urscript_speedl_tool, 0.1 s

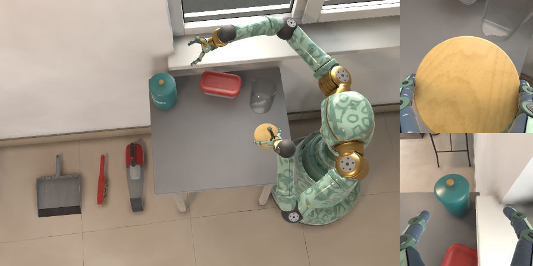R -87 1568 886, -78 62 -11, -14 -1 99, 75, tips 0 -43 96, 0 43 97. L 200 1707 599, -29 78 56, 89 0 46, 83, tips 0 56 93, 0 -52 95. Camera 1839, -3 94 34, 100 3 0

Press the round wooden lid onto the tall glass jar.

speedl(in_tool([0.000, 0.000, 0.000, 0.00, 0.00, 0.00]), a=5) # right
rq_move(25) # right
set_thumb([0.000, 0.000, 0.000]) # right
set_index([0.000, 0.000, 0.000]) # right
speedl(in_tool([0.195, 0.093, -0.038, 0.02, -0.03, -0.03]), a=5) # left
rq_move(5) # left
set_thumb([0.000, 0.000, 0.000]) # left
set_index([0.000, 0.000, 0.000]) # left
